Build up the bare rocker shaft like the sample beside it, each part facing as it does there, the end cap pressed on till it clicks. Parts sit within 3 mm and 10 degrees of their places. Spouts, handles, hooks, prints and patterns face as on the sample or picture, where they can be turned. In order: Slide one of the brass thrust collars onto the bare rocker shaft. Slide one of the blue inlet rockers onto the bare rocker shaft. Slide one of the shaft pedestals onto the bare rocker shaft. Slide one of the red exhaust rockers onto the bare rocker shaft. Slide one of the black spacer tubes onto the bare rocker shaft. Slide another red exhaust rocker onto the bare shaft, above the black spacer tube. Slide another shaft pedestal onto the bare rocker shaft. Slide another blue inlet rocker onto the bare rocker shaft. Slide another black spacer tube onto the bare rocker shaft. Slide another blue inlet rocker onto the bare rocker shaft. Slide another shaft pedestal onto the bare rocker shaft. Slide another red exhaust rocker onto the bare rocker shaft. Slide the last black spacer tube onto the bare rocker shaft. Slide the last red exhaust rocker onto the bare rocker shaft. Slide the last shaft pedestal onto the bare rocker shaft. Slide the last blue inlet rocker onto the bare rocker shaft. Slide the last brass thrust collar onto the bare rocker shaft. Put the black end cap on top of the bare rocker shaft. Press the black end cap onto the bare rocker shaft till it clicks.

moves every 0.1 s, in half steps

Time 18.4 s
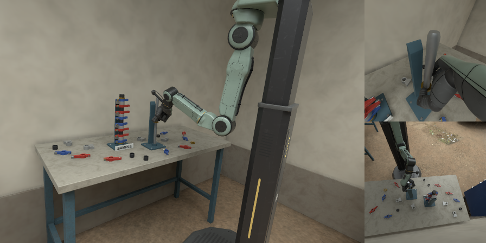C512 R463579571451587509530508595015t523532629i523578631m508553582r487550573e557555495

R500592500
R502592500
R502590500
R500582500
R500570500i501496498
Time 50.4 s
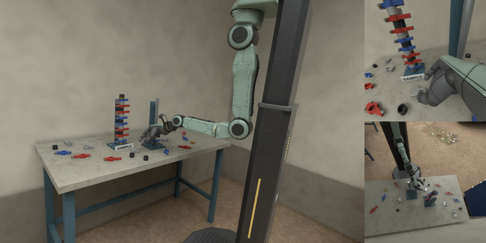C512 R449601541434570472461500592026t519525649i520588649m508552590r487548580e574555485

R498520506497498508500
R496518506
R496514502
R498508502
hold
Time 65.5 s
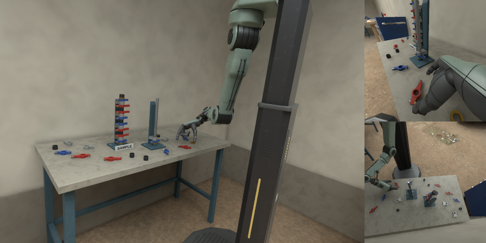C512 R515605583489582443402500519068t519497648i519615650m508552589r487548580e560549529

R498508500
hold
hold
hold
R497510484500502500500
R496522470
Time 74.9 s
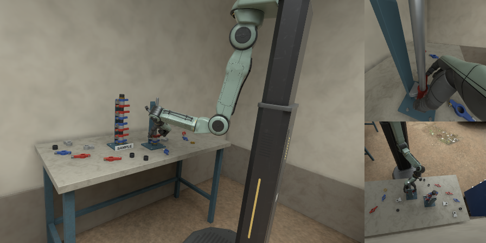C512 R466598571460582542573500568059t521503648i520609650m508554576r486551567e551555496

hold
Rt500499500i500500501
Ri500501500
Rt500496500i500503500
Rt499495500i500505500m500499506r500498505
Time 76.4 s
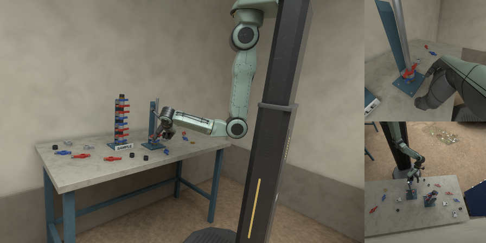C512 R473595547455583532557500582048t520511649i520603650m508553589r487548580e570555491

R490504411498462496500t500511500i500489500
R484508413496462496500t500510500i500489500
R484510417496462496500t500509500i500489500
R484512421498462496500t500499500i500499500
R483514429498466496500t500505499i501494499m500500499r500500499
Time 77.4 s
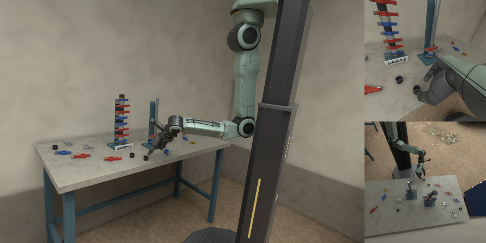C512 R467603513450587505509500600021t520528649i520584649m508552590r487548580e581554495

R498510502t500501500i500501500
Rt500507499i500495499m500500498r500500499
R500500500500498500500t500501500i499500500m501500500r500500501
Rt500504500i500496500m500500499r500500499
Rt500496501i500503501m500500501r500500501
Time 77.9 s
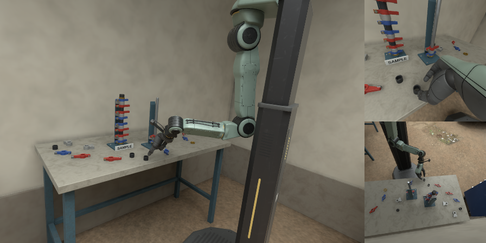C512 R466604513450587504508500600016t520532648i520582649m508552589r487548579e581554495

R494504500
R480514503m500500501
R472524504
R474530504
R482530501
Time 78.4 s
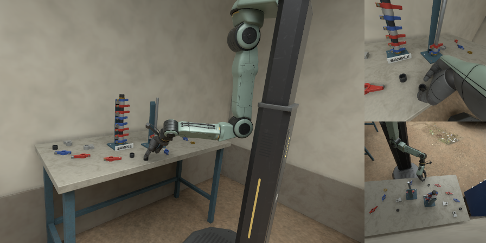C512 R461610514450587504508500600021t520528649i520584650m508552589r487548580e576555494

R494526500
R498516500
R500508500
hold
hold
Rt500504500i500498500
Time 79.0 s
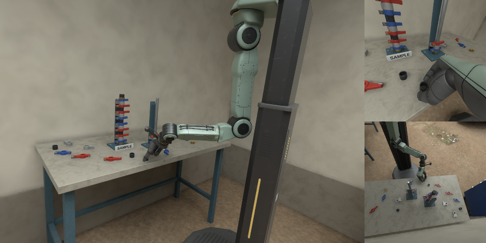C512 R460613514450587504508500600021t520529649i520584650m508552589r487548580e574555493

Rt500506500i500496500
Rt500506500i500496500
Rt500505500i500495500
Rt500504500i500495500
Rt499504500i500495500
Rt500502499i500498499
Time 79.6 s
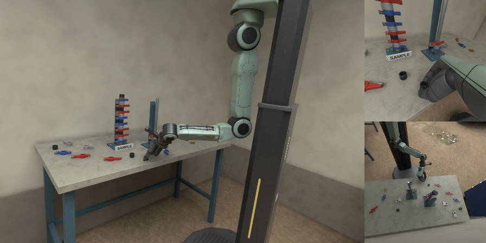C512 R460613514450587504508500600011t520536649i520579650m508552589r487548580e574555493

Rt500508498i501493498m500500498r500500498
Rt501513496i502487496m500500496r500500496
Rt501515495i502486496
R500496500t502515496i502486496m500500496r500500496
R500490500m500500496r500500497
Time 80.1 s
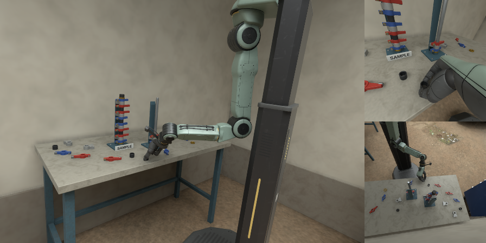C512 R460613514450587504508500600008t519538648i521578650m508552586r487548576e574555493

R500482500m500500496r500500497
R500476500m500500496r500501497
R500472500
R500474500m500500496r500501497
R500482500
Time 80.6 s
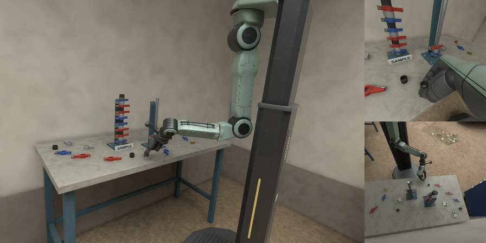C512 R460607514450587504508500600008t520538648i521578650m508553579r487549571e575555494

R500492500m500501497r500501497
hold
hold
R500472500m500501499r500501499
R500444500
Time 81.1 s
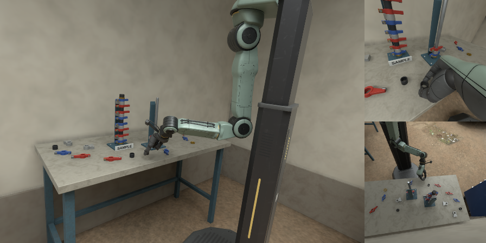C512 R460603514450587504508500600009t520538648i521578650m508554576r487551568e575555494

R500422504
R501406510
R500400522
R500404534
R501408546
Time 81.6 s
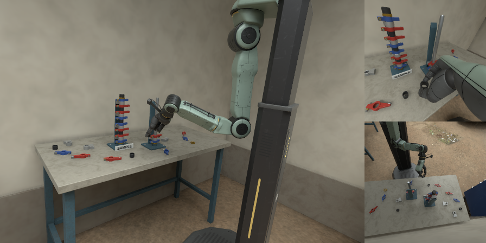C512 R461578519450587504508500600009t520538648i521578650m508554576r487551567e573555493

R504410554
R504412560500498500500
R502414562
R503416564
R503418566502500500500
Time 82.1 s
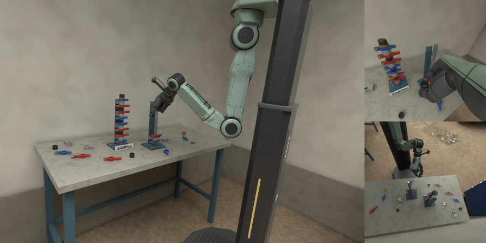C512 R462554535450587502507501600009t520538648i521578650m508554576r487551567e562556492

R503420568
R505422570502498500500
R505424572
R505428572
R503438570
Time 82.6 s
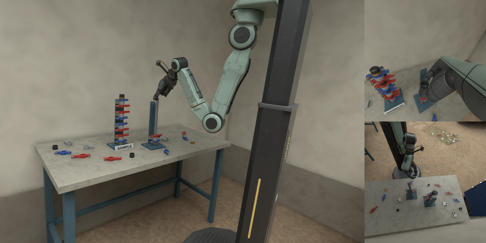C512 R464533555450587502505500600009t520538648i521578650m508554576r487551567e542553501

R503450566502500500500
R504472558
R504492550500500502500
R502508530500500502500
R501518512
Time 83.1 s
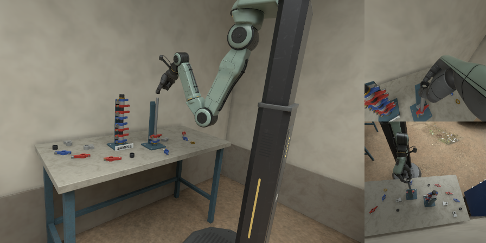C512 R464527569450587502504501600009t520538648i521578650m508554576r487551567e536550511

R500516502
R500510500
R500506500
hold
hold
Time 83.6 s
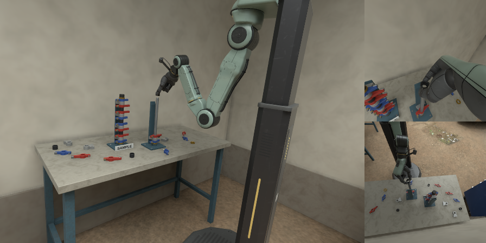C512 R464529570450586502505500600009t520538648i521578650m508554576r487551567e538551509

hold
R500510500
R502520500
R502522500
R500522500
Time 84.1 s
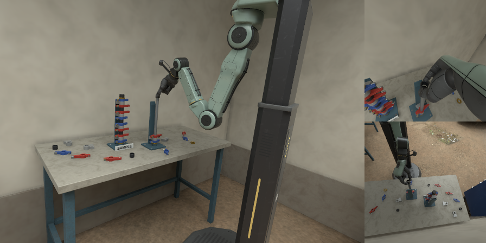C512 R465533570450587502505500600009t520538648i521578650m508554576r487551567e541552507

R500524500
R500526500
R500536500
R500546500
R500564498
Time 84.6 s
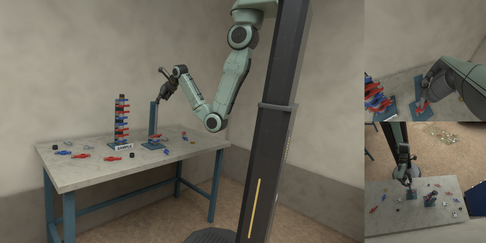C512 R464544570450586502505500600009t520538648i521578650m508554576r487551567e547554503

R500582500
R500588500
R502588500
R502590500
R500590500
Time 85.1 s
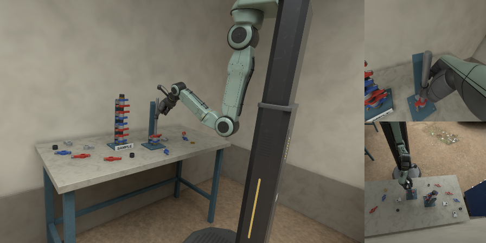C512 R465569570450587502504500600009t520538648i521578650m508554576r487551567e560556494

R500588500
R500586500
R500578500
R502566500
R502546500
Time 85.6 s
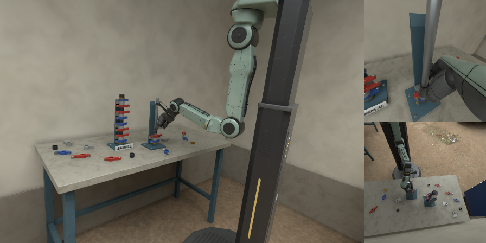C512 R465590570450587502504500600009t520538648i521578650m508554576r487551567e566556490

R500530500
R500516500
hold
hold
hold
Rt501507498i501493498
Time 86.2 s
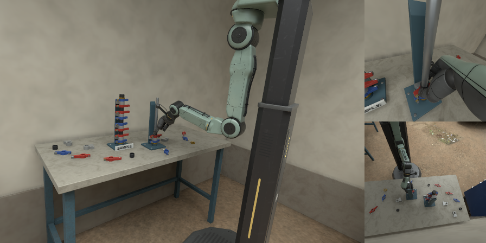C512 R465593570450586502505500600009t520538648i521578650m508554576r487551567e566556490

Rt501500500i500499500
Rt500499500i500501500
hold
Rt500499500i500501500
Ri500501500
Rt500496500i500504500
hold
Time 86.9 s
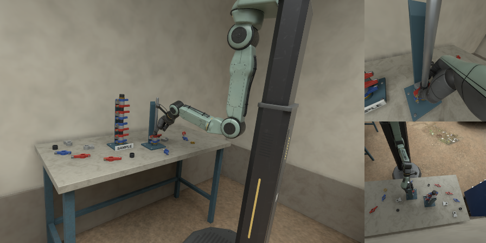C512 R465593570450586502505500600014t520534649i520581650m508554576r487551567e566556490

Rt500495500m500499503r500499503
Ri499500500m500499507r500499506
R510496499r500499506
R530492500m500500507r500499507
R549492509500504500500t500496500i500503500m500500503r500499506
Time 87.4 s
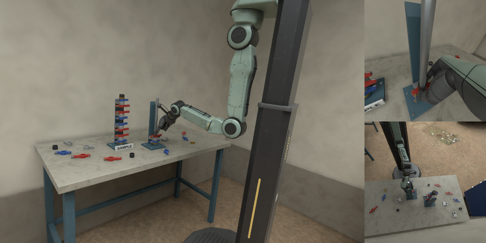C512 R466592570450586502505500600019t520530649i520583650m508553582r487550573e568556488

R562492526500510500500m500500503r500499505
R568496547500516502500m500500503
R567502565500522502500
R564508578500528502500m499500502
R558510586502532502500m499500502
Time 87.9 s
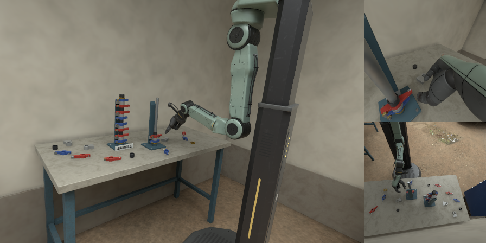C512 R484591582449586509519501598024t519526649i520586650m508553587r487549579e570555485

R555512590502532500500
R551514591502532502500
R549516593502534502500m500500501
R547514595502534500500
R545514595502534500500
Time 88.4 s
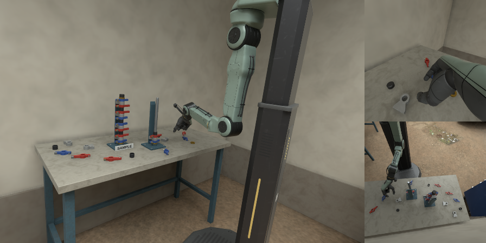C512 R500596610453584526550501587025t519526649i520587650m508553589r487549579e562556494

R543516593504534502500
R541516595504534502500
R541516595502534500500
R539516596502534500500
R535516594504532500500
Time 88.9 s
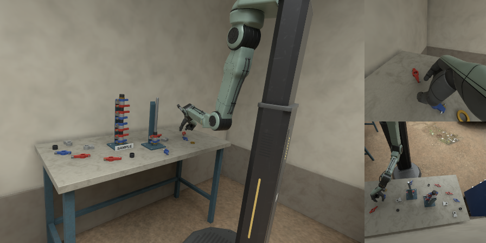C512 R513600636462583541574501567025t519526649i520587650m508553589r487549579e553553513

R528514584504528500500
R521514571502522500500
R510512555502516500500
R499510538502510500500
R492508523
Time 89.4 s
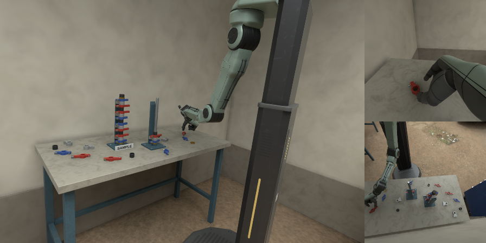C512 R519604654469582549585500553025t519526649i520587650m508553589r487549579e547547530

R491506511
R494502506
hold
hold
hold
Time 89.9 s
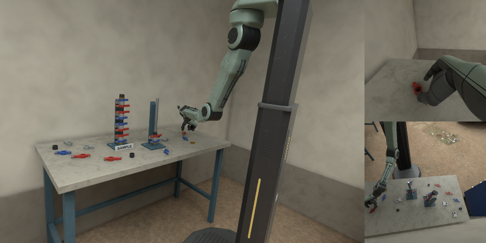C512 R517605656470582549585500553025t519526649i520587650m508553589r487549579e545546532

R493510513
R486522523500502500500
R484530525500504500500
R489534519
R495528508
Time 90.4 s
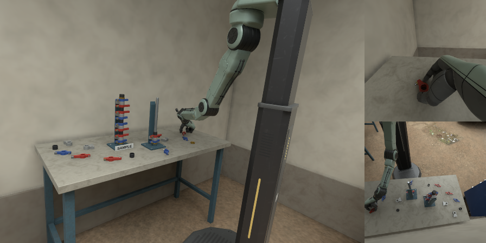C512 R514613661471582549586500551025t520526649i520587650m508553589r487549579e541541540

R500518502
R500508500
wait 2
Rt499501500i499498500
Rt499504500i500495500
hold
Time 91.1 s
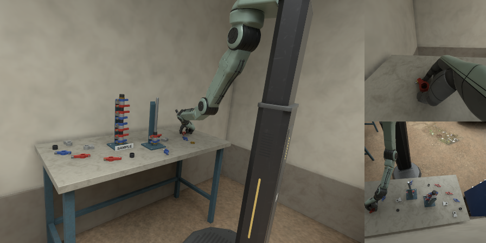C512 R514614661470582550586500551024t520526649i520586650m508553589r487549579e541540541

Rt499505500i500494500
Rt499504500i500495500
Rt499504500i500494500
Rt499504500i501494500
Rt499501500i500498500
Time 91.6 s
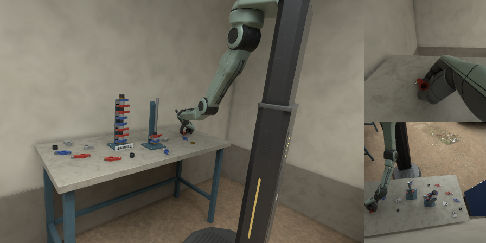C512 R514614662470582550586500551016t520531649i520579651m508553589r487549579e540540541

Rt500508498i501492498m500500499r500500499
Rt500515496i502485495m500500496r500500496
Rt501520494i503481493
R502496500i503482494m500500496r500500496
R502486500t501520495i503482495m500500496r500500497
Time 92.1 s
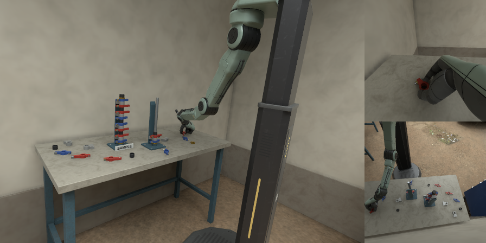C512 R514614661470582549586500551013t521533648i521577650m508553586r487549576e541540541

R500476500t501517496i502484496m500500496r500500497
R500470500t501510498i501490498m500500496r500501497
R500470500m500500496r500501497
R500476500t502511498i502488497r500501497
R500488500t502513497i502486496m500500497r500501497
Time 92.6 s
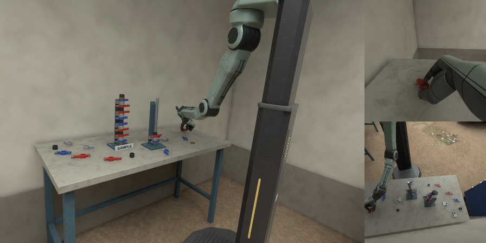C512 R515607661471582549586500551014t519533649i520578650m508553579r487550570e542542539

Rt503516496i503484495m500501497
Rt503518495i503482494r500501498
Rt503520494i503481494
R502498498m500500499
R510500493500494500500
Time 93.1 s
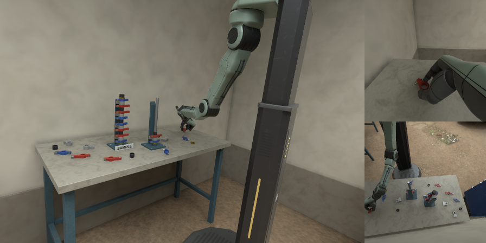C512 R514607661471582550586500551013t520533648i521577650m508554576r487551567e542542538

R517500487500486500500t503519495
R527500478500476500500
R536500471500470500500
R540500467500468500500
R540500467500468500500
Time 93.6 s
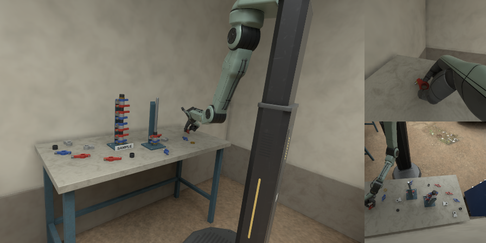C512 R522607655460582541572500569013t520533648i521577650m508554576r487551567e552549527

R540504469500468500500
R538506471500468502500
R532506476500472502500
R525508480502478500500
R517516487502486500500
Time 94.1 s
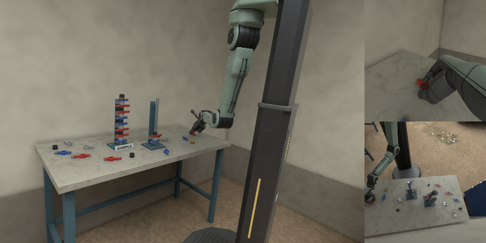C512 R531609647450582529551500586013t520533648i521577650m508554576r487551567e559552518

R511522491500492500500
R504524496
R502520498
R500512500
hold
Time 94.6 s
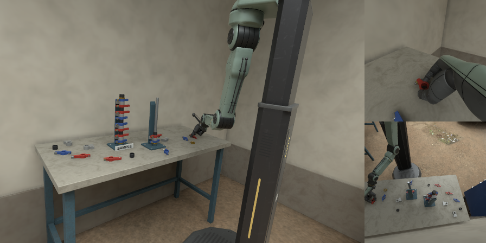C512 R532614645449582527548500588013t520533648i521577650m508554576r487551567e560552518

hold
Rt503515496i502486496
Rt501505499i501495499
Rt500499500i500501500
hold
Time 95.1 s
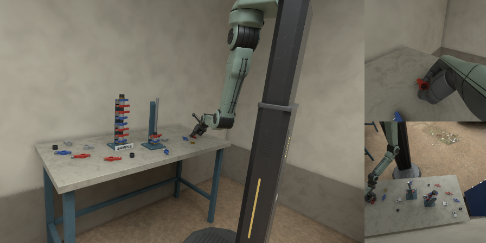C512 R532614646449582527548500588014t521533649i521578650m508554576r487551567e560552518

Rt500499500
Ri500500499
Rt500497500i500502500
Rt499494500i499507500m500499504r500499503
Rt499493500m500499507r500498507
Rt499496500i499504500m500500507r500497508
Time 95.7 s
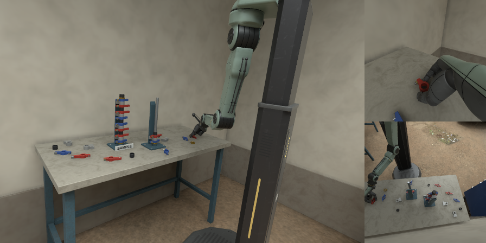C512 R532614646449582527548500588025t520525649i520586650m508553581r487549572e560552518

R500498498m500500507r500498507
R500484498500502500500i500499500m500500503r500500505
R500468498500506500500i500501500m500500503r500500504
R500466496500512500500t500501500m500500503
R497474492500520500500r500500501
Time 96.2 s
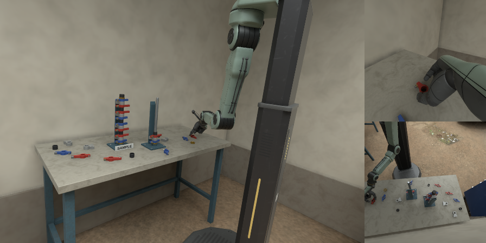C512 R532608645451582531554500584026t520525649i520587650m508553587r487548579e560553516

R493480490500528500500i500499500m500500503
R493482490500532500500
R493486490500534498500
R493488492500536498500
R493490492500536500500
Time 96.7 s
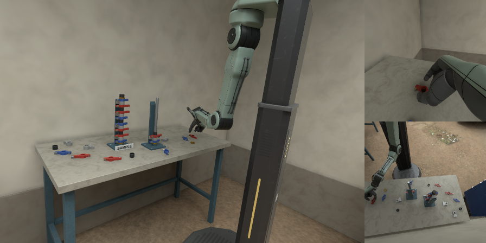C512 R531603643464582545578500563025t520526649i520587650m508552589r487548579e557553513

R493492492500534500500
R491494493500534500500
R491494493498536500500
R491494491498536500500
R491494493500536500500
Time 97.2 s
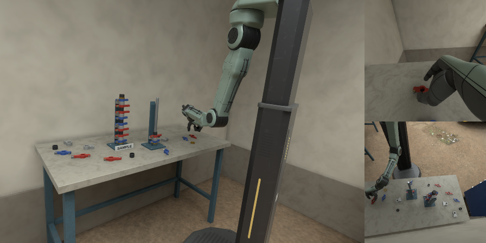C512 R530602641479582554593500536025t520526649i520587650m508552589r487548579e551551518

R491496493498534500500
R492496495498534500500
R492498495498536500500
R491500493498536500500
R494500494498532500500
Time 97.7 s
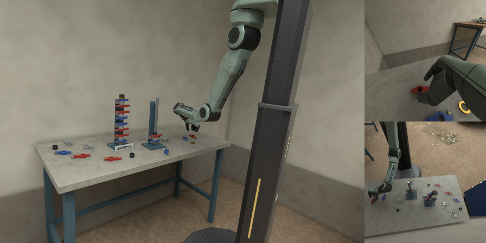C512 R529601639500582558600500499025t520526649i520587650m508552589r487548579e542547528

R496502496498528500500
R500506496498522500500
R502510498500516500500
R502516500500510500500
R504518500498506500500
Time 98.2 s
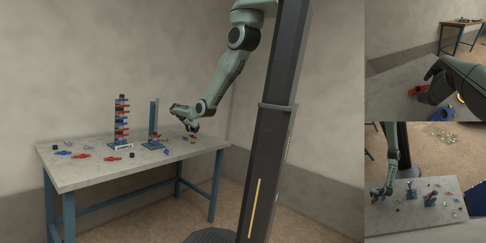C512 R529604638510582557598500483025t520526649i520587650m508552589r487548579e537542535

R504514500
R504510500
hold
hold
hold
R503512514
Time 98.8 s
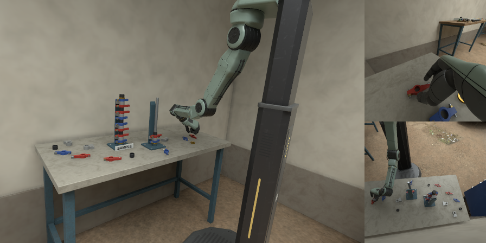C512 R530605638510582556598500482025t520526649i520587650m508552589r487548579e536541536

R506522528
R506528530
R504532524
R501528512
R500520502
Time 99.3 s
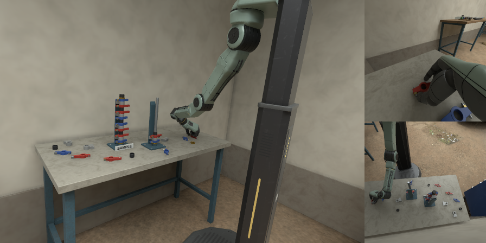C512 R531613645510582556598500482025t520526649i520587650m508552589r487548579e533535545

R500510498
R500504498500500500500
hold
Rt499501500i499498500
Rt499504500i500495500
Ri500494500
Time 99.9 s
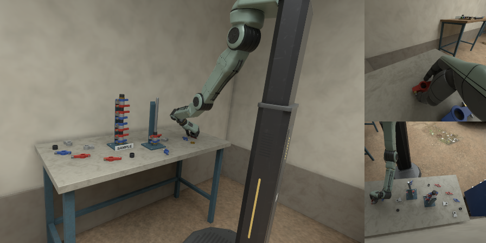C512 R531614645510582557598500482024t520526649i520586650m508553589r487548579e533535546

Rt499505500i500493500
Rt499505500i500494500
Ri501493500
Rt499505500i500497500
Rt499503499i500495499
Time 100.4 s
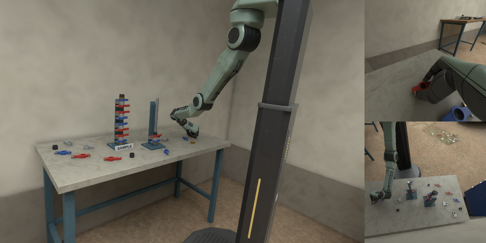C512 R531614645510582557598500482015t520531649i521579651m508553589r487548579e533535546

Rt500510497i502488496m500500498r500500498
Rt501517495i503481494m500500496r500500496
Rt501520495i503480494
R502496498m500500496r500500496
R502486500i503482494m500500496r500500497
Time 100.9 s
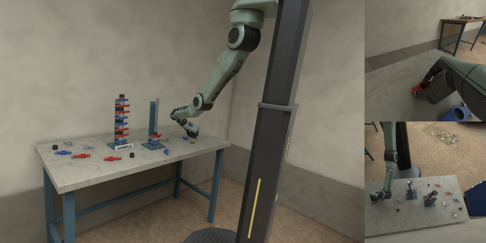C512 R531614644510582556598500482013t520532649i521577650m508553585r487548575e533535545

R500474500t501516496i502484495m500500496r500500497
R500468500t501510497i501490497m500500496r500501497
R500472498t501508498i501492498m500500496r500501497
R500478500t502511498i502490498r500501497
R500488500t502513497i502488496m500500497r500501497
